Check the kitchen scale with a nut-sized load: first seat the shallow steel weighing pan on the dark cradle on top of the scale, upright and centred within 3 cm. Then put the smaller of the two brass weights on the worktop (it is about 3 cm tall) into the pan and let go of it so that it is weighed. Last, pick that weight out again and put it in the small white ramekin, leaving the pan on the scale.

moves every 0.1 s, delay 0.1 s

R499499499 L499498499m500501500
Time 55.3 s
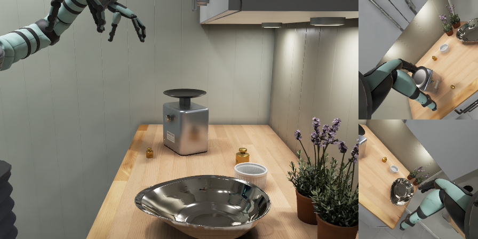C515 R450500425500600500600500499080t513490603i518589604m503590605e410468353 L458508533500600500400500501080t513510603i518411604m503411605e382503568

L502501495500501499500t500494501i500506501m500506500
L506506490499502498500t500489501i500511501m500512500
L513512483497505497500t500489501i500512501m500512500
L520519477496507496500t500488500i500511500m500512500
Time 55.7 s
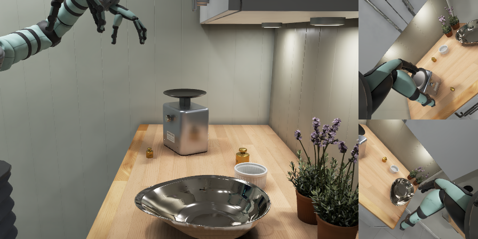C515 R450500426500600500600500499080t513490603i518589604m503590605e411468353 L460510530502600499400502503071t513503605i518420606m504419605e383504568

L525524472495509494500t500489500i500511500m500512500
L527527468494512492500t500488500i500511500m500512500
L526528466493514491500t500488500i500511500m500512500
L525528466492514490500t500499500i500501500m500501500
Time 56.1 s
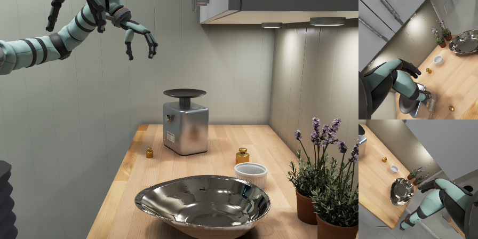C515 R450500425500600500600500499080t513490603i518589604m503590605e411468353 L472522517510599490402512519044t513489605i518433606m504433605e392515566

L522528468492514490500t501489498i500507499m500504499e519547487
L520528468492514490500t500499500i500504500m500503500
L519528469493514490500t500496500m500505500
L517527469493515490500t500493499i500505499m500502500
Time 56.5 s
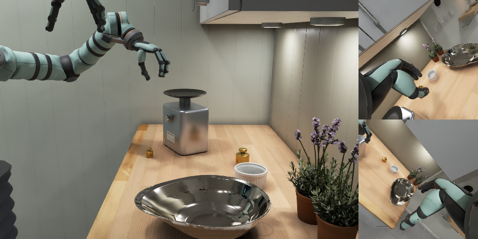C515 R450500426500600500600500499080t513490603i518589604m503590605e410468353 L483535503520595475411528537031t513483604i518439605m504438605e401534560

L515527469492515491500t502476494i500515496m500507498
L514528468492514491500t500498500i500502500m500501500
L513529468492514490500t499506501i500495501
L512529467492514490500m500497501
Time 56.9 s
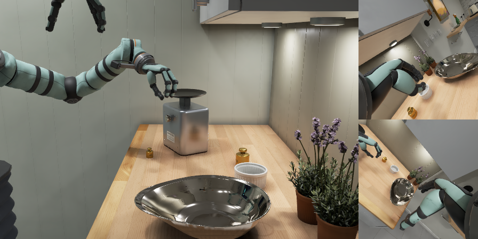C515 R450500425500600500600500499080t513490603i518589604m503590605e410468353 L490547489525588459426545551014t514471603i518447604m504443604e405551551

L511530466492514491500
L510532464493514491500i500499500
L509534463493514490500e508529457
L508535462493513491500
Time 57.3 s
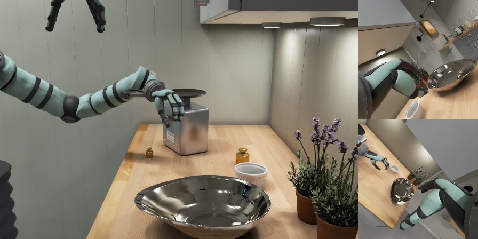C515 R450500425500600500600500499080t513490603i518589604m503590605e410468353 L496562474525578443446560559027t512481604i518440605m504440605e409565537

L506533463494511492500
R498498499 L503528467496509493500
L501522475497507495500
L500514483498504497500
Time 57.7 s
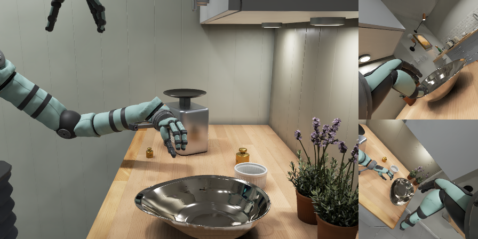C515 R450500425500600500600500499080t513490603i518589604m503590605e410468353 L498576458523570433463570560027t512481604i518440605m504440605e411574519

L500507490
hold
L499499500500500500500
hold
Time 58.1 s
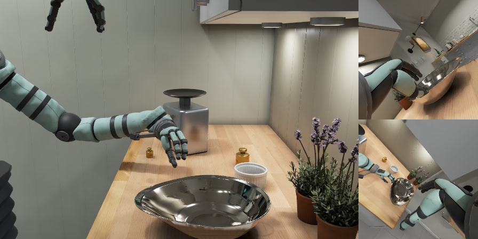C515 R450500425500600500600500499080t513490603i518589604m503590605e410468353 L499579454523569431465572560028t512481604i518440605m504440605e412575514

hold
L500502498
L503508494
L505513490
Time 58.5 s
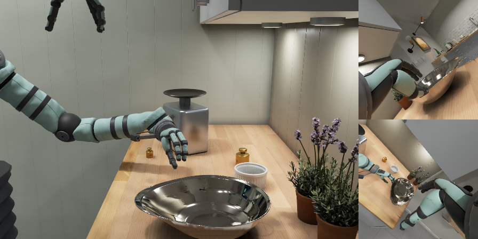C515 R450500425500600500600500499080t513490603i518589604m503590605e410468353 L499580454523569431465572560028t512481604i518440605m504440605e412575513

L507518486
L508519486
L507518487
L506517487
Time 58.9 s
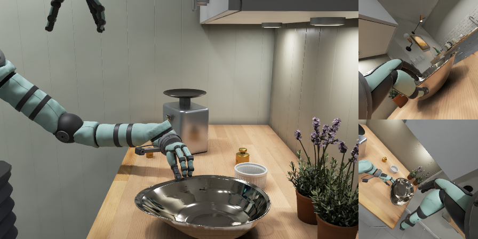C515 R450500425500600500600500499080t513490603i518589604m503590605e410468353 L503589448523569431465572560028t512481604i518440605m504440605e415573507

L505517487
L505515489
L504511491
L501506494
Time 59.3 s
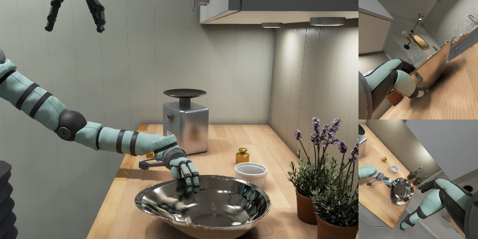C515 R450500425500600500600500499080t513490603i518589604m503590605e410468353 L506597443523569431465572560028t512481604i518440605m504440605e419569499

hold
hold
hold
L499498500
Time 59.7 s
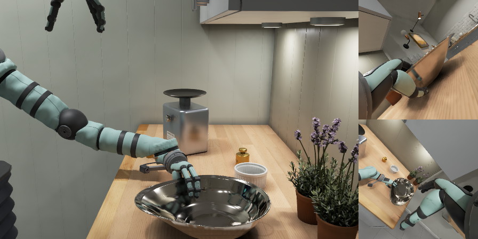C515 R450500425500600500600500499080t513490603i518589604m503590605e410468353 L506598442523569431465572560028t512481604i518440605m504440605e421568497

Lt500497500i500503500m500503500
Lt500496500i500504500m500505500
L498498500t500496500i500504500
Lt500496500i500505500m500505500
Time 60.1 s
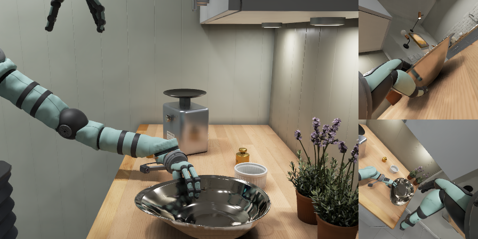C515 R450500425500600500600500499080t513490603i518589604m503590605e410468353 L506598442523569431465572560022t512478604i518443605m504444605e421567497

Lt500497500i500504500m500505500
Lt500497500i500505500m500505500
Lt500497500i500505500m500505500
Lt500497500i500505500m500505500
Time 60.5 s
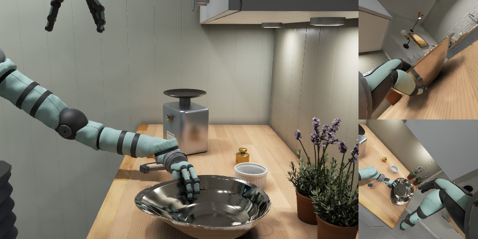C515 R450500425500600500600500499080t513490603i518589604m503590605e410468353 L506598442523569431465572560013t513475604i518449605m504449605e421568497

Lt500497500i500505500m500505500
Lt500496500i500505500m500505500
Lt500496500i500505500m500501500
Lt500496500i500500499
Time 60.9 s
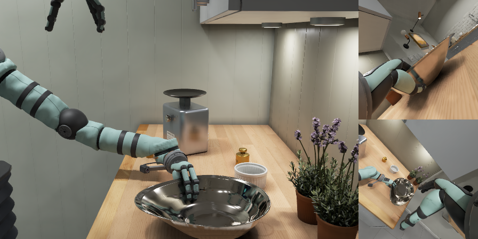C515 R450500425500600500600500499080t513490603i518589604m503590605e410468353 L506598442523569431465572560004t513471604i518454606m504454606e421568497

Lt500496500i500499499
Lt500496500
Lt500496500
Lt500495499i500504499m500503499
Lt501485494i499511496m500507497
Lt503476487i498517492m500510495
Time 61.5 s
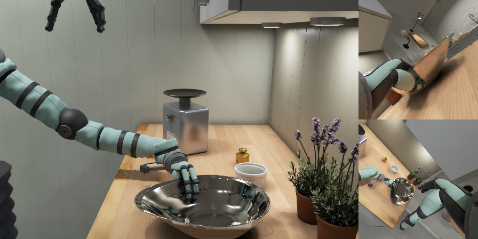C515 R450500425500600500600500499080t513490603i518589604m503590605e410468353 L506598442523569431465572560000t513466605i518453605m503454606e421568497

Lt504474485i498518491m501510494
Lt503474486i497518491m501511494
hold
L497497500
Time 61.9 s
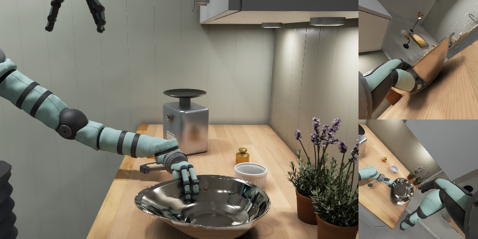C515 R450500425500600500600500499080t513490603i518589604m503590605e410468353 L506598442523569431465572560000t513465604i519455605m503455605e421568497

L496496500m501510495
L497496501
hold
L498498500
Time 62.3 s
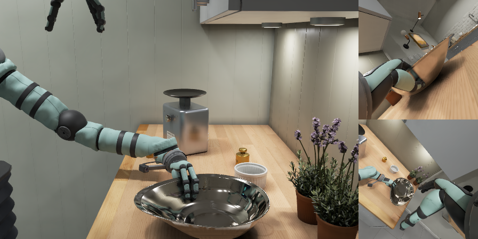C515 R450500425500600500600500499080t513490603i518589604m503590605e410468353 L506598442523569431465572560000t513465604i519455605m502455605e420569498

hold
L498497500
L498491502500499500500
L498484503500498500500
L497477505500496499500
L496470507500495499500
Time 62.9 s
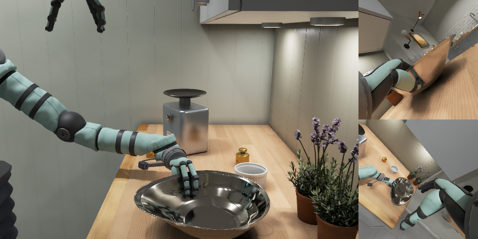C515 R450500425500600500600500499080t513490603i518589604m503590605e410468353 L506593443524569432464571560000t513465604i519456605m502455605e417572501

L495463511499493500500
L494458514499491500500
L493456520499489499500
L491456526499487499500
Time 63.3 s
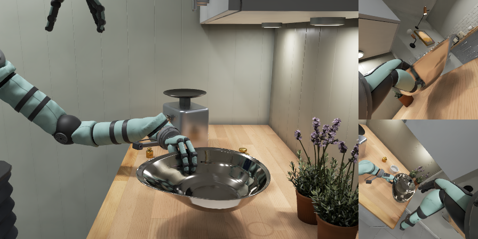C515 R450500425500600500600500499080t513490603i518589604m503590605e410468353 L505580447531570436458571556000t513465604i519456605m502455605e414575509

L490458531498486499500
L490460534498486499500
L490462535499485499500
L490462535499484499500
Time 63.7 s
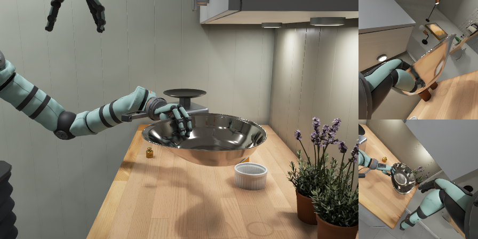C515 R450500425500600500600500499080t513490603i518589604m503590605e410468353 L502562461545569443447572546000t513465604i519456605m502455605e408575523

L490464536499484499500e491501512
L490466537499484499500e492502508
L490469539499483499500e493502507
L489473542500482500500e493502507
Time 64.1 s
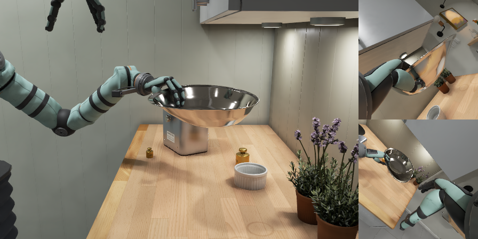C515 R450500425500600500600500499080t513490603i518589604m503590605e410468353 L498547478558568455439572531000t513465604i519456605m502455605e404575530

L489477545500482500500e492501507
L489481546500482499500e491501508
L489485547500483499500e490502508
L489490548500483500500
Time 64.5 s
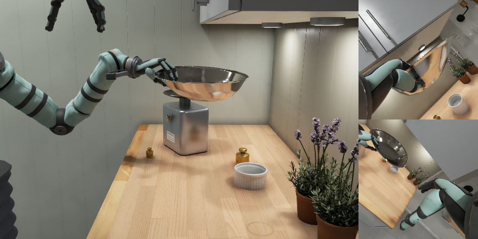C515 R450500425500600500600500499080t513490603i518589604m503590605e410467353 L494537498568568472433573514000t513465604i519456605m502455605e400575534

L489494549500484500500
L489498549500485499500
L489500549500486499500
L489501548500487500500i498518491m502511494
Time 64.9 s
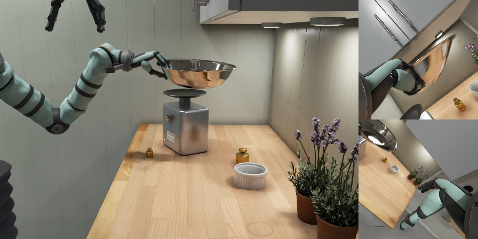C515 R450500425500600500600500499080t513490603i518589604m503590605e410468353 L489535520573568489432573497000t513465604i519456605m502455605e394576539

L489502544500489500500
L491502539500490500500
L493501533500492500500
L494500526500494500500e494502502
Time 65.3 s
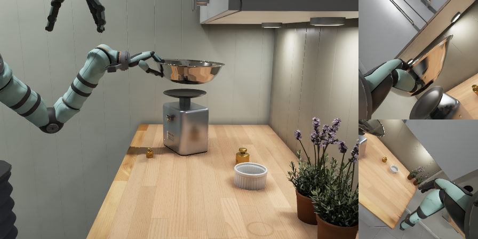C515 R450500426500600500600500499080t513490603i518589604m503590605e410468353 L485536542574568502433573484000t513465604i517455605m503456605e386576544

L495499517
L496499511501498499500t503473485i500518491m501509495
L497498505501498499500
hold
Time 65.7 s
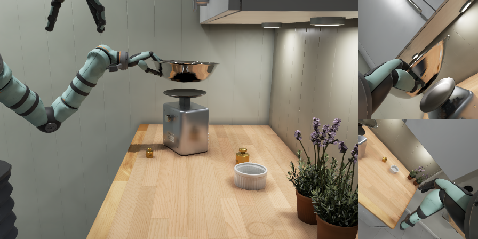C515 R450500426500600500600500499080t513490603i518589604m503590605e410468353 L483536549573568505434573482000t513465604i516455605m503457605e385577545

hold
hold
hold
hold
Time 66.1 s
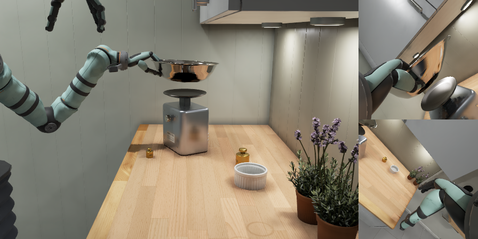C515 R450500425500600500600500499080t513490603i518589604m503590605e410468353 L483536550573568506434573481000t513465604i517455605m502457605e385577545

L499498498
hold
hold
hold
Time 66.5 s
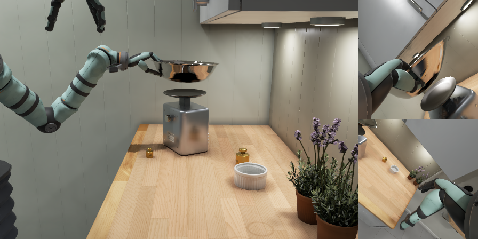C515 R450500426500600500600500499080t513490603i518589604m503590605e410468353 L483537549573568506434573481000t513465604i517455605m502457605e385577544

L499504498
L499511497
L499513497
L499512498
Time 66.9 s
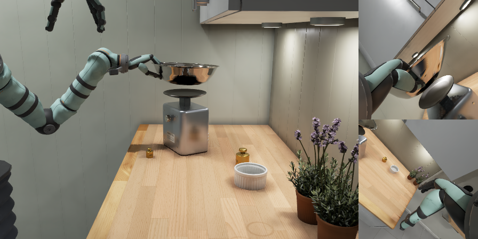C515 R450500426500600500600500499080t513490603i518589604m503590605e410468353 L484540549573568506434573481000t513465604i517455605m502457605e384578543

L499511498
L499510498
L499509498t502473486
L498507499
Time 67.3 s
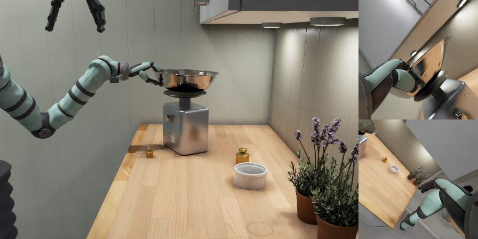C515 R450500426500600500600500499080t513490603i518589604m503590605e410468353 L484546549573568506434573481000t513465604i517455605m502457605e381582541

L498503499
hold
hold
hold
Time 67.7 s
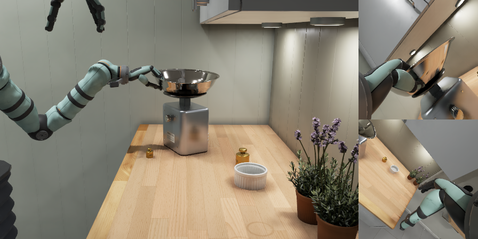C515 R450500425500600500600500499080t513490603i518589604m503590605e410468353 L484548549574567506435573481000t512465604i517456605m502456605e380582540

hold
L499498499t501486494i500509496m501505497
Lt501500500i500501500m500501500
Lt500501500i500499500m500499500
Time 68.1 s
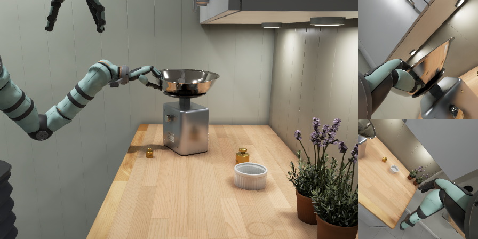C515 R450500425500600500600500499080t513490603i518589604m503590605e410468353 L484548549574567506435573481000t512466604i517455605m502456605e380582540

Lt500501500i500498500m500498500
Lt500501500i500498500m500497500
Lt500502500i500497500m500497500
Lt500508499i500491500m500491500
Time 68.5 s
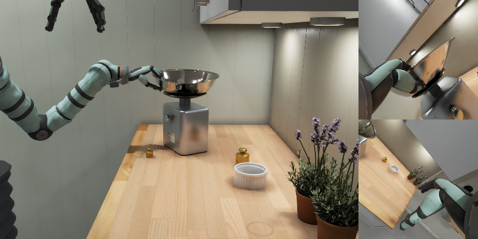C515 R450500425500600500600500499080t513490603i518589604m503590605e410468353 L484548549574567506435573481003t512469605i517453605m502453605e380582540

Lt501513499i500489500m501488500
Lt501513499
Lt501506500m501495500
Lt500501500i501498500
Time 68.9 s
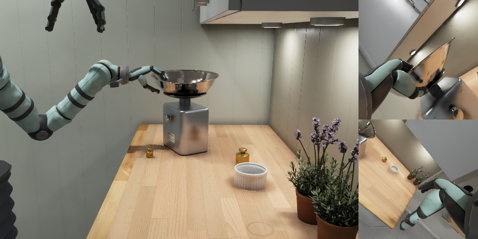C515 R450500425500600500600500499080t513490603i518589604m503590605e410468353 L484548549574567506435573481026t513481604i517443605m503442605e380582540

Lt500498501
L496495498m501500500
L492488497
L486481496
L480474494
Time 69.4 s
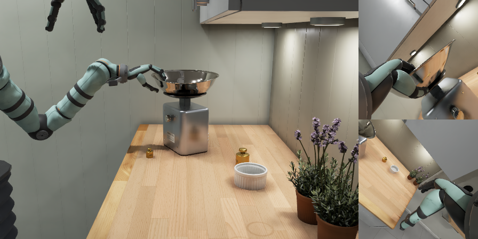C515 R450500425500600500600500499080t513490603i518589604m503590605e410468353 L482546548574567506435573481026t513480605i518441605m503442605e380582541

L478470493
L478470493
L481474494
L486481496
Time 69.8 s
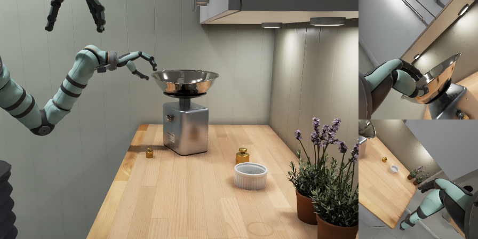C515 R450500425500600500600500499080t513490603i518589604m503590605e410468353 L474535546574567506435573481026t513480605i518441605m504442605e379579545

L491488497
L496494498
L498497499
hold
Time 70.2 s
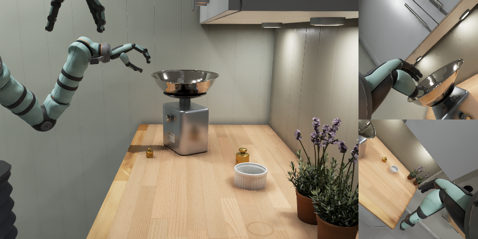C515 R450500425500600500600500499080t513490603i518589604m503590605e411468353 L470530545574567506435573481026t513480605i518441605m504442605e380576548

hold
L497504494500500501500t500506500i500495500m500494500
L494512489500501503500t500507500i500493500m500493500
L492520483500501505500
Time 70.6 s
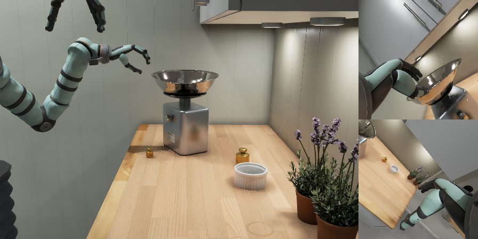C515 R450500426500600500600500499080t513490603i518589604m503590605e410468353 L469531544573568506434573481030t513482605i518439605m504439605e379577547

L492527479500501508500e492512489
L493535477500502511500e492512489
L495539478500503514500e492509493
L499538482501503515500
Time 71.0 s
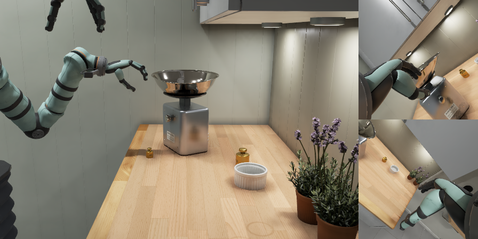C515 R450500425500600500600500499080t513490603i518589604m503590605e410468353 L466546535563577505424563483039t513487605i518435605m504435605e375582543

L502535487501503515500
L504527492500503513500
L505520496500502510500
L506519497500501508500
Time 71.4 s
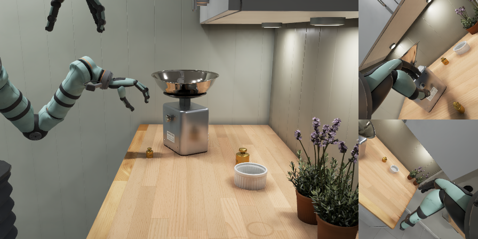C515 R450500425500600500600500499080t513490603i518589604m503590605e411468353 L467561530546589503412546487039t513487605i518434605m504435605e375583542

L507523497500502509500
L509531498500502510500
L510538499500502511500
L509538498501502511500
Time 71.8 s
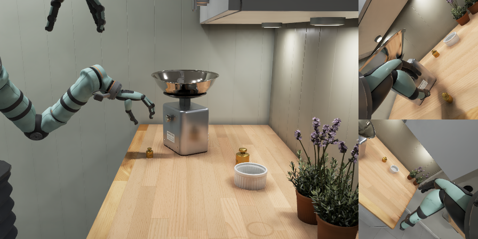C515 R450500425500600500600500499080t513490603i518589604m503590605e410468353 L471574529533594502406533489039t513487605i518434605m504435605e376583542

L507533499501502509500
L504524499500501506500
L502515499500501503500
L500507499
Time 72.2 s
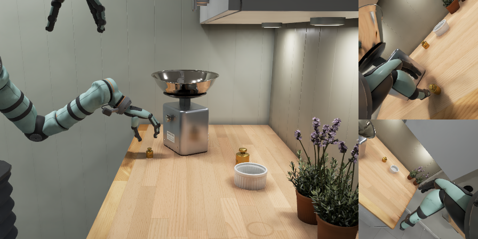C515 R450500425500600500600500499080t513490603i518589604m503590605e410468353 L473588529521598502403521492039t513487605i518434605m504435605e377583541

L499501499500500500500
L499498499
hold
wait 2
L499506499
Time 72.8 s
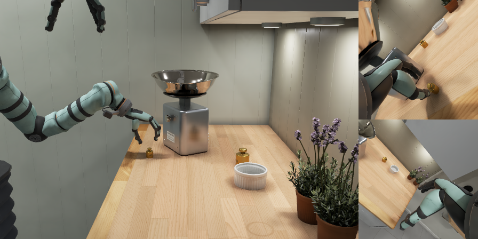C515 R450500425500600500600500499080t513490603i518589604m503590605e410468353 L474589529521598502403521492039t513487605i518434605m504435605e377584540

L500513499
L501517499
L501518499
L500516499
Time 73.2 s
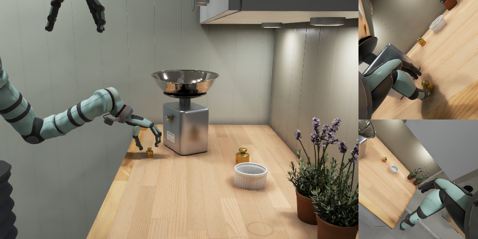C515 R450500425500600500600500499080t513490603i518589604m503590605e410468353 L474596529521598502403521492039t513487605i518434605m504435605e375585539

L500513499
L500506499
hold
hold
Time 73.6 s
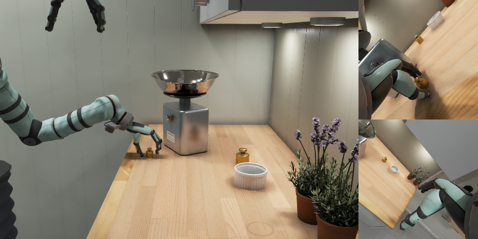C515 R450500425500600500600500499080t513490603i518589604m503590605e410468353 L475601529521598502403521492039t513487605i518434605m504435605e374586538

hold
L499499500
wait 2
Lt500496500i500503500m500503500
Lt500494500i500505500m500505500
hold
Lt500495500i500505500m500505500
Lt500495500i500504500m500505500
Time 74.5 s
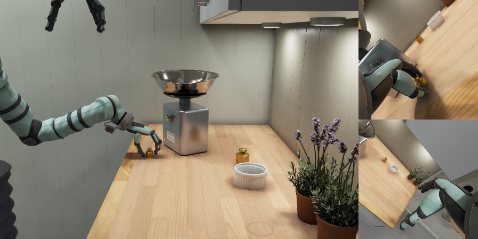C515 R450500425500600500600500499080t513490603i518589604m503590605e410468353 L475601529521598502403521492030t513482605i518439605m504439605e374586538

Li500504500m500505500
Lt500495500i500504500m500505500
Lt500495500i500504500m500505500
Lt499500500i500502500m500505500
